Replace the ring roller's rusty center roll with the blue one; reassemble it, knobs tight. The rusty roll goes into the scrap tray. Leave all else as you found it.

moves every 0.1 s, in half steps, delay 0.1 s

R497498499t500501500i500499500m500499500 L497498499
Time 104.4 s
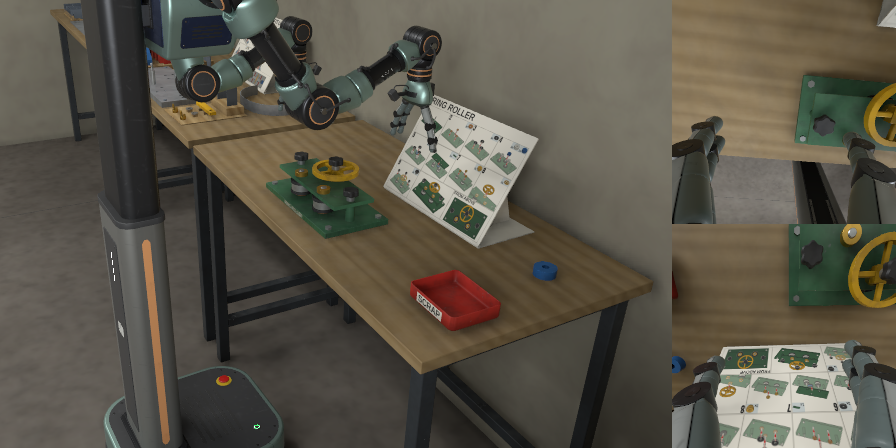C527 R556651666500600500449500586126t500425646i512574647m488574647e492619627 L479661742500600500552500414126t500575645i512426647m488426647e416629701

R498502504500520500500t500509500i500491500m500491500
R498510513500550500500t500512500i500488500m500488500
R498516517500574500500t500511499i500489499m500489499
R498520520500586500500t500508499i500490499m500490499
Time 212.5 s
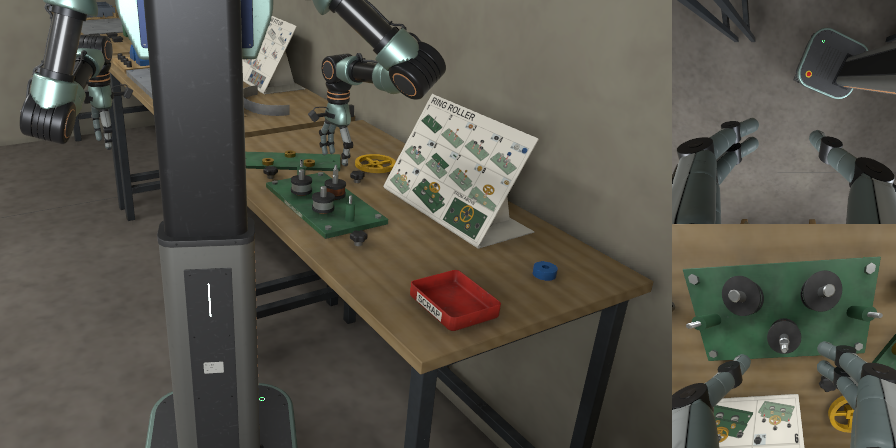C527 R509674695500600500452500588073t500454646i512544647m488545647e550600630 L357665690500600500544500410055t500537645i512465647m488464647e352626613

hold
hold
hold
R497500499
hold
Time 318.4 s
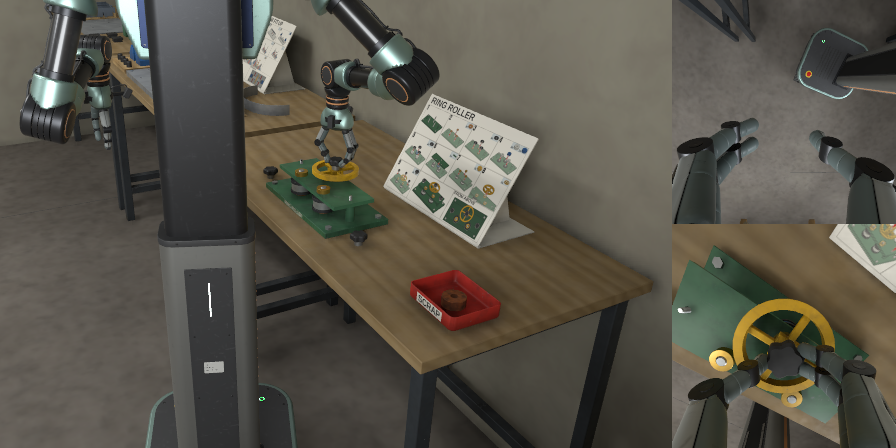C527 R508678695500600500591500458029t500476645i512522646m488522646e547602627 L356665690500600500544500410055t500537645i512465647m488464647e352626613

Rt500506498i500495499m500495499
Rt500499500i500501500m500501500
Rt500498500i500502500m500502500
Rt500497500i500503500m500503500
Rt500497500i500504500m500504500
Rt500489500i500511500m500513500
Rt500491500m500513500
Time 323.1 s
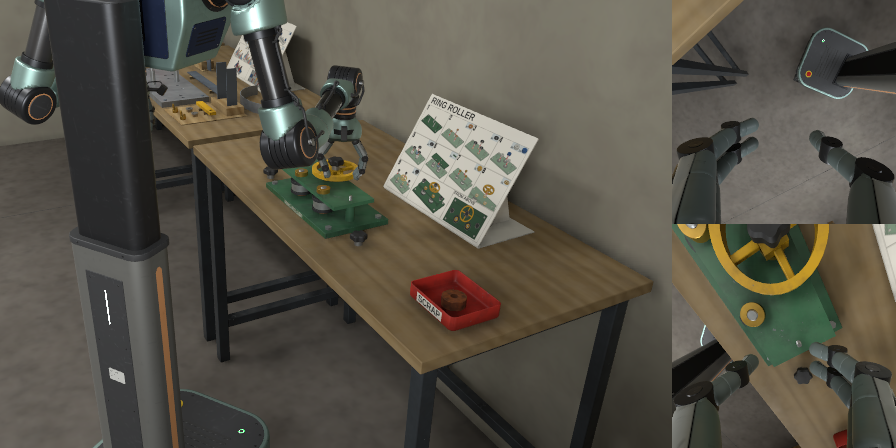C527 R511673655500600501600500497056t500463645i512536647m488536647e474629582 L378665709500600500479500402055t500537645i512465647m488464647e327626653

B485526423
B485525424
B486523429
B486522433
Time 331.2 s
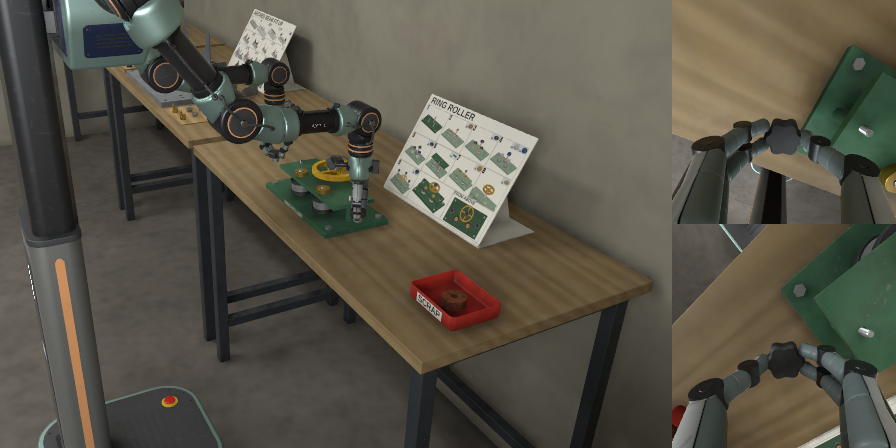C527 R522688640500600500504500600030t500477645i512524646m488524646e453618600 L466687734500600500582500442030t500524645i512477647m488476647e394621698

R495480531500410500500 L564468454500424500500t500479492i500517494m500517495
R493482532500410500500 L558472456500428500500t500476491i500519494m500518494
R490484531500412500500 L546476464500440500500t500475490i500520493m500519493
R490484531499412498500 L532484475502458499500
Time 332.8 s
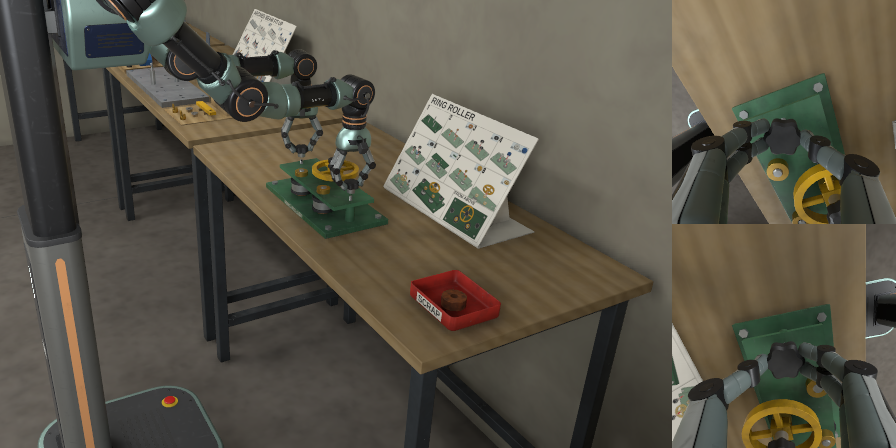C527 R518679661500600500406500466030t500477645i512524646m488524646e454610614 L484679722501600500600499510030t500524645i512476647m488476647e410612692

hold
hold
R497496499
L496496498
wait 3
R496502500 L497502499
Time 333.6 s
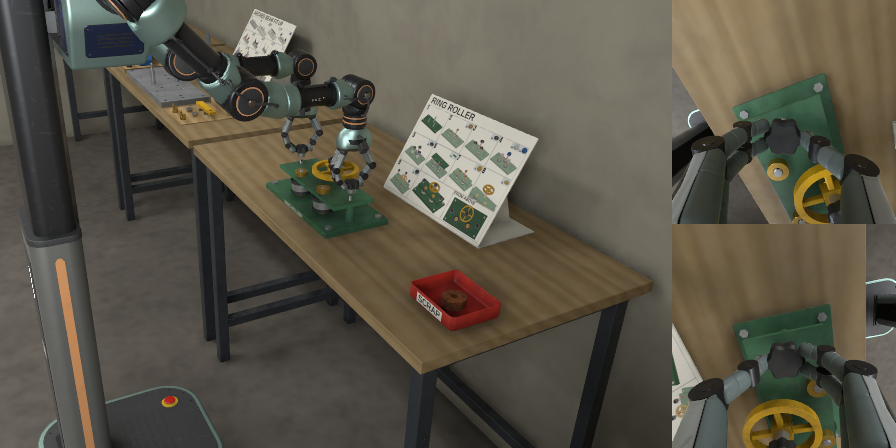C527 R518679661500600500406500466030t500477645i512524646m488524646e454610614 L484679722501600500600499510030t500524645i512476647m488476647e409612692

R496508500500498500500 L497508499
R496514498 L496512500
R496514498 L497514499
R497514499 L497516499
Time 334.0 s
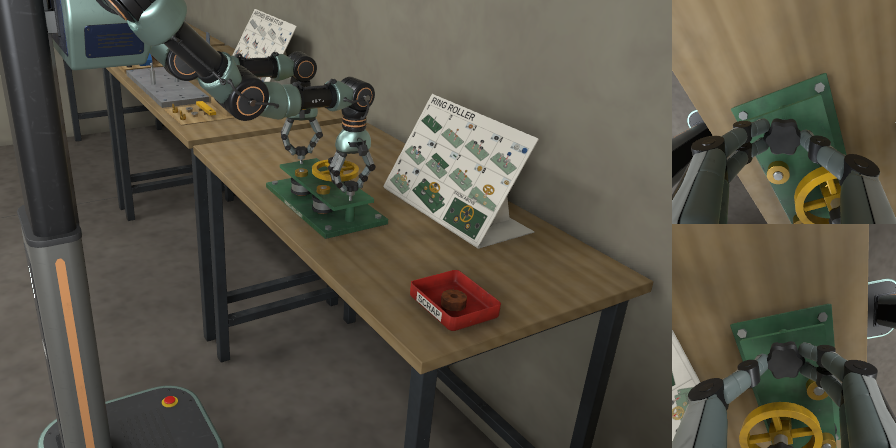C527 R518681661499600500406499465030t500477645i512524646m488524646e454610614 L484681722501600500600499510030t500524645i512476647m488476647e410612693

R497512499 L497512499
R496508498 L497508499
R496502498 L496502498
Lt500480493i500516495m500516495
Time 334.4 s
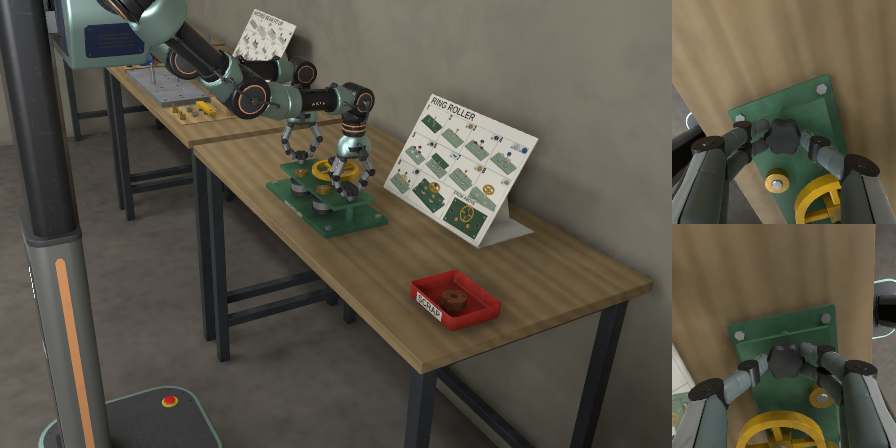C527 R518684661500600500406500466030t500477645i512524646m488524646e455609614 L484684722501600500600499510030t500524645i512477647m488476647e410612693

L496502498499500503500t500477491i500518494m500517494
Lt500475490i500520493m500519494
L496502498500500500500
hold
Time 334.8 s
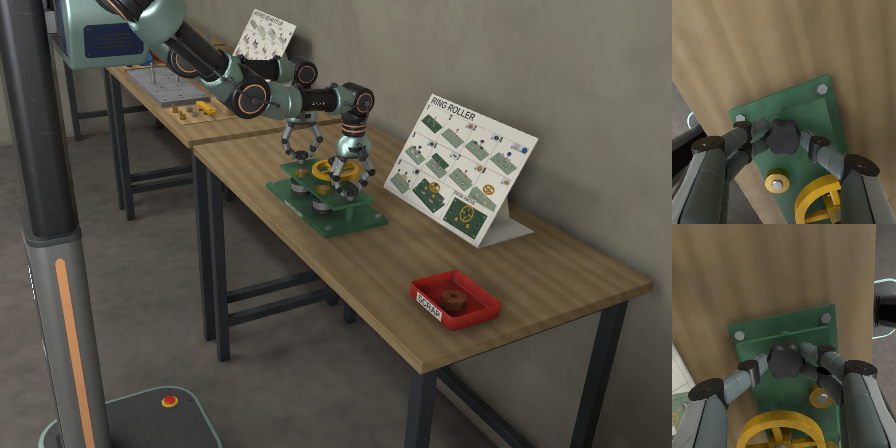C527 R518684661499600500406500466030t500477645i512524646m488524646e455609614 L484684722500600500600500510030t500524645i512477647m488477646e411611694

R496502498499508498500 L496502498500508500500
R496502498499546498500 L496502498500546500500
R496502498500586500500 L496502498500586500500
R496502498500606500500 L496502498500606500500
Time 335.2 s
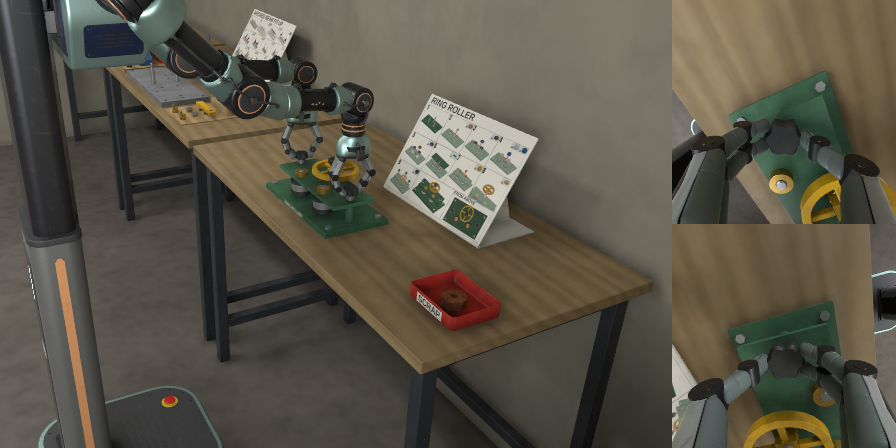C527 R518684661500600500402500480030t500477645i512524646m488524646e455609614 L484684722500600500600500495030t500524645i512477646m488477646e411611694

R496502498500612500500 L496502498498612501500
R496502498500610500500 L496502498498610501500
R496502498500612500500 L496502498500612500500
R496502498500610500500 L496502498500610500500
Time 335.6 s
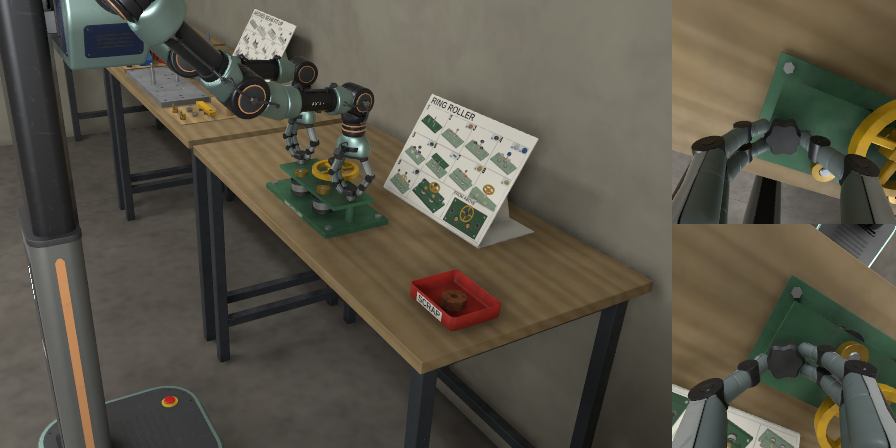C527 R518684661500600500418500557030t500477645i512524646m488524646e455609614 L484684722500600500565500424030t500524645i512477646m488477646e411611694

R496502498499612498500 L496502498500610500500
R496502498499610498500 L496502498500608500500
R496502498500610500500 L496502498500612500500
R496502498500610500500 L496502498500612500500
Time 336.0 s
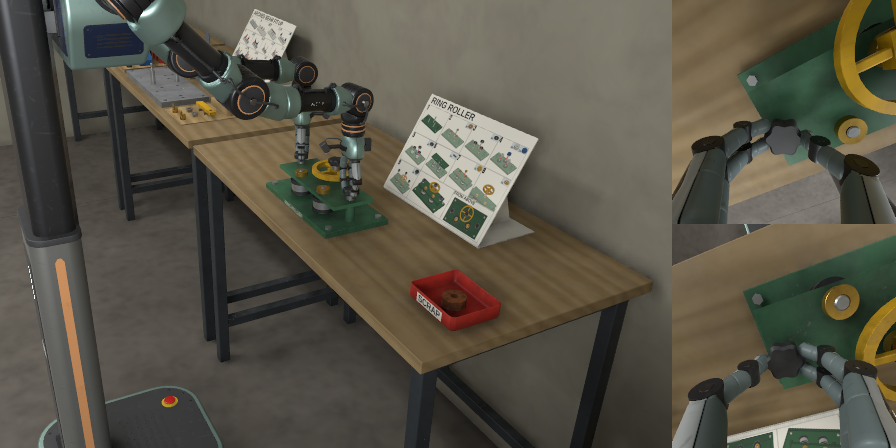C527 R518684661501600500487500599030t500477645i512524646m488524646e455609614 L484684722500600500489500401030t500524645i512477646m488477646e411611694

R496502498500612500500 L496502498498610501500
R496502498500610500500 L496502498499608503500
R496502498500612500500 L496502498500612500500
R496502498500610500500 L496502498500610500500
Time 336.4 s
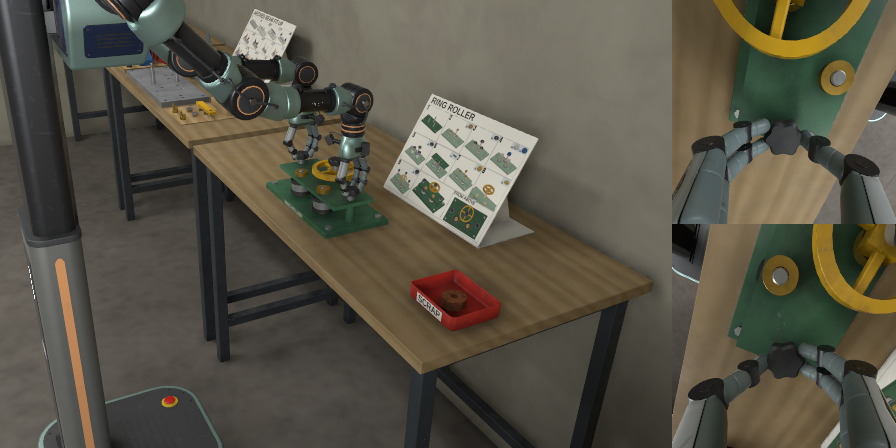C527 R518684661500600500565500576030t500477645i512524646m488524646e455609614 L484684722499600500419499441030t500524645i512477646m488477646e411610694

R495502499500610500500 L496502498500610500500
R496502498500610500500 L496502498500610500500
R497502499501610502500 L496502498500610500500
R497502499501608502500 L497502499501610502500
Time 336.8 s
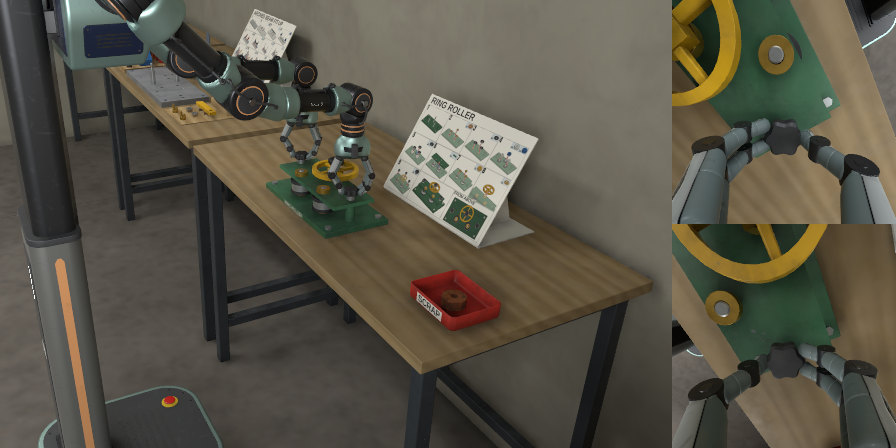C527 R518684661501600500600499493030t500477645i512524646m488524646e455609614 L484684722500600500405500530030t500524645i512477646m488477646e411611693

R497502499500610500500 L497502499501612502500
R497502499500610500500 L497502499498610501500
R497502499500610500500 L497502499498608501500
R497502499500612500500 L496502498500610500500
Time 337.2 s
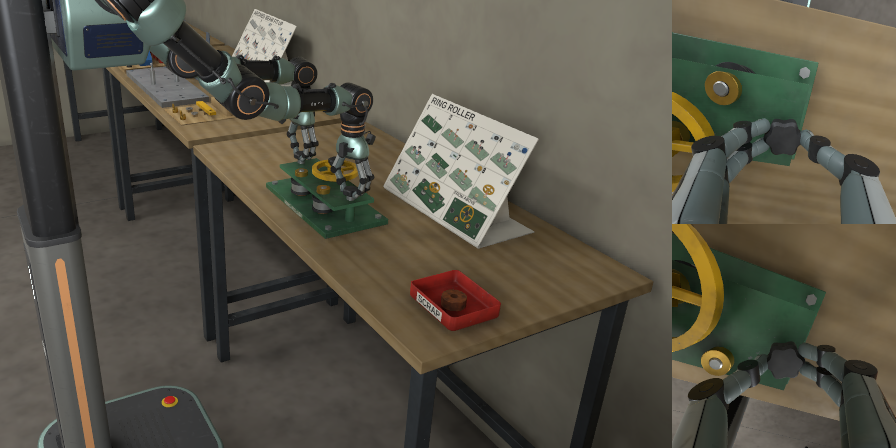C527 R518684661500600500570500429030t500477645i512524646m488524646e455609614 L484684722500600500449500586030t500524645i512477646m488477646e411611694

R497502499501610502500 L496502498500610500500
R497502499501608502500 L496502498500608500500
R497502499500610500500 L498502497500610500500
R496502498500612500500 L498502497500612500500
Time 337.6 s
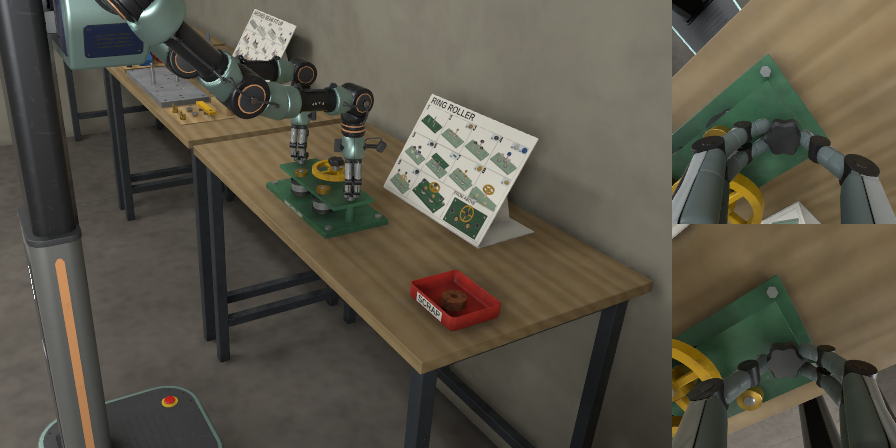C527 R518684661500600500485500401030t500477645i512524646m488524646e455609615 L484684722500600500538500592030t500524645i512477646m488477646e410611693

R496502498500604500500 L498502497500604500500
R496502498500566500500 L498502497500566500500
L496502498500524500500
hold
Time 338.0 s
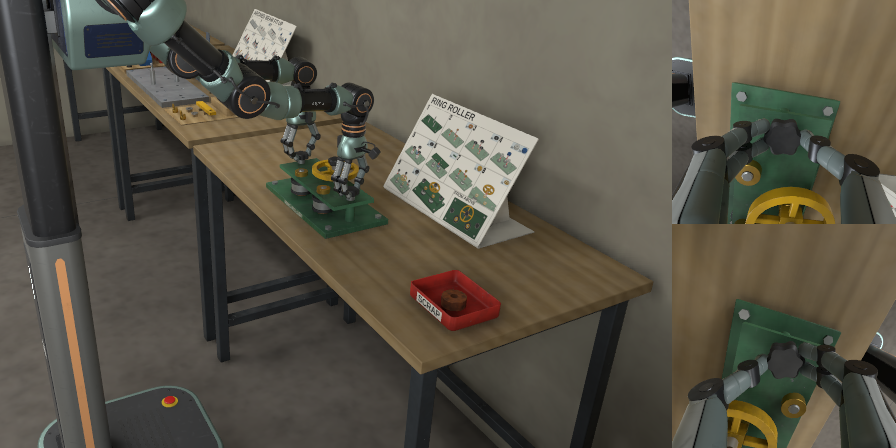C527 R518684661500600500433500426030t500477645i512524646m488524646e455609614 L484684722500600500583500556030t500524645i512477646m488477646e410611694

R496502498500502500500
hold
hold
Rt500518494i500485496m500485496 Lt500481493i500515496m500514496
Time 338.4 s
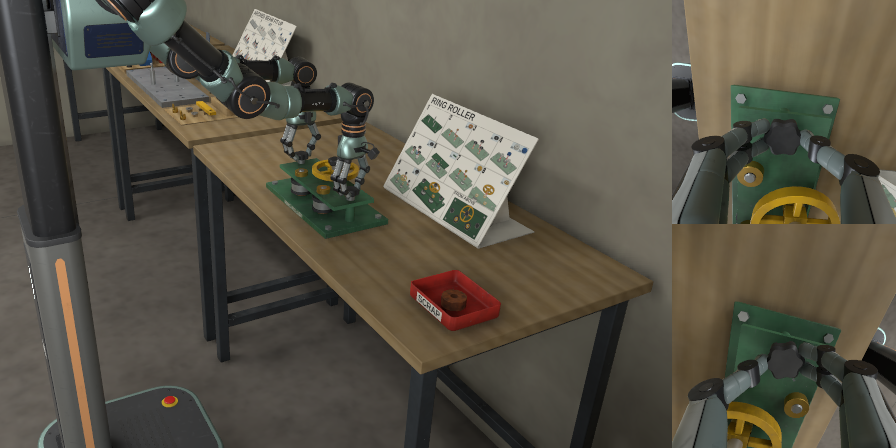C527 R518684661500600500431500428032t500476645i512524646m488525646e455609615 L484684722500600500584500555031t500525645i512476647m488476647e410611694

Rt500506499i500495499m500495499 Lt500493498i500505499m500505499
Rt500499500i500501500m500501500 Lt500501500i500499500m500499500
Rt500498500i500502500m500502500 Lt500502500i500498500m500498500
Rt500497500i500503500m500503500 Lt500503500i500497500m500497500
Rt500497500i500504500m500504500 Lt500503500i500496500m500496500
Rt500494500i500505500m500504500 Lt500506500i500495500m500495500
Rt500496500m500503500 Lt500504500i500496500m500496500
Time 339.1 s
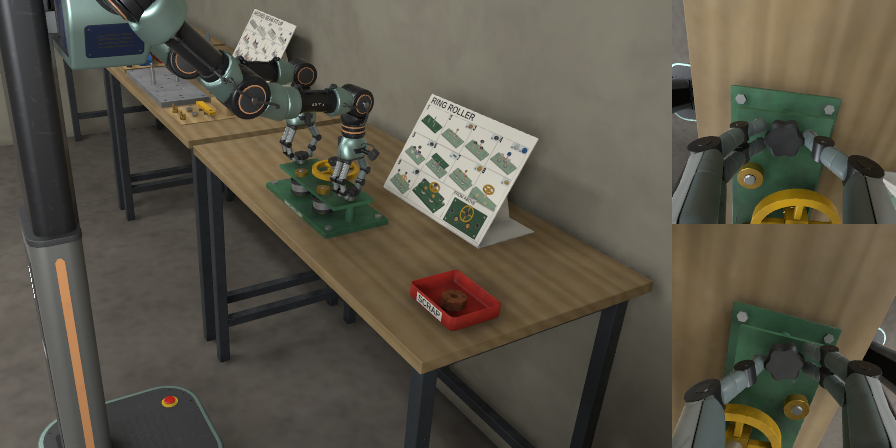C527 R518685661500600500431500428041t500471645i512529647m488529647e455609614 L484685722500600500584500554041t500530646i512472647m488472647e410612693

hold
Rt500499500m500501500
R497498499500492500500 L499498498500494500500
R497498499500454500500 L499498498500456500500
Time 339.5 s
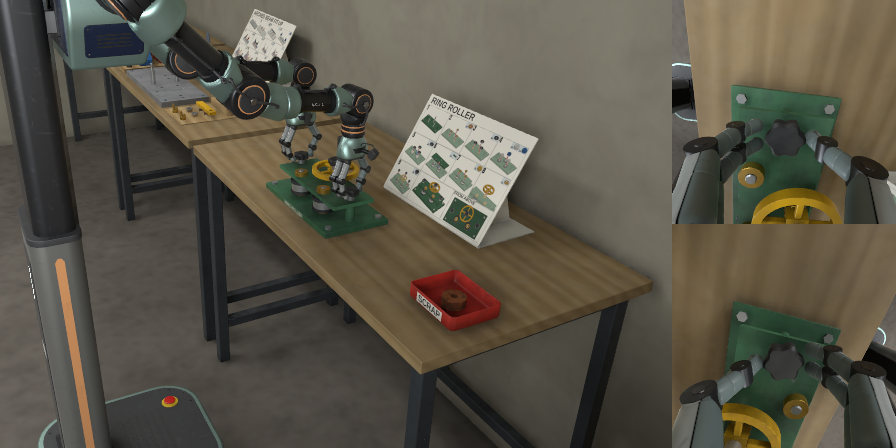C527 R518685661500600500432500427045t500468645i512531647m488530647e455609614 L484685722500600500584500555045t500532646i512470647m488470647e410612693

R497496499500416500500 L499496498500414500500
R496496498500396500500 L496496498500396500500
R496496498500392500500 L496496498500394500500
R496496498500394500500 L496496498500394500500
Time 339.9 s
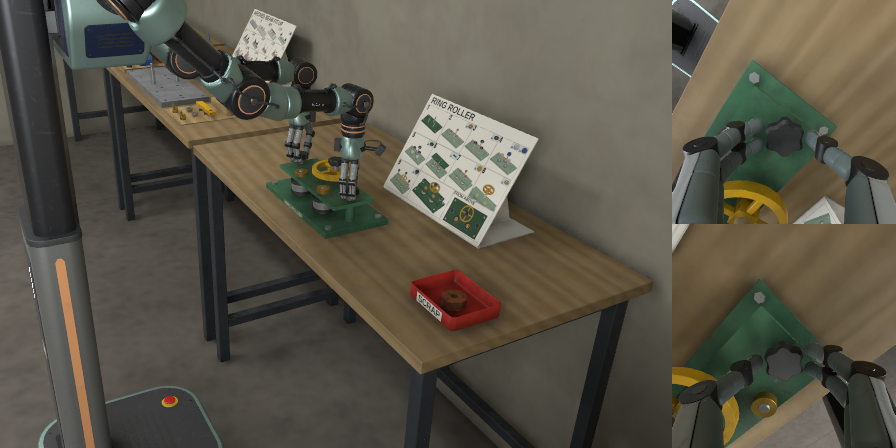C527 R518685661500600500489500401045t500468645i512531647m488531647e455609614 L484685722500600500535500594045t500532646i512469647m488469647e410612693

R496496498500396500500 L497496499500394500500
R497498499501396502500 L497498499500394500500
R497496499501392502500 L497498499500392500500
R499496498500392500500 L499496498500392500500
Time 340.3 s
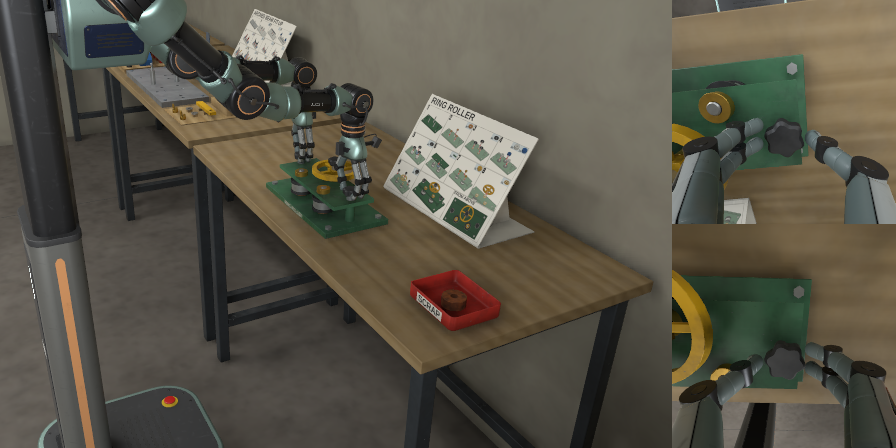C527 R518685661500600500563500423045t500468645i512531647m488531647e455609614 L484684722500600500456500590045t500532646i512469647m488469647e410612693

R498498497500394500500 L499496498500394500500
R498496497500394500500 L497496499500394500500
R498496497500392500500 L497496499500392500500
R497496499500394500500 L497496499500396500500
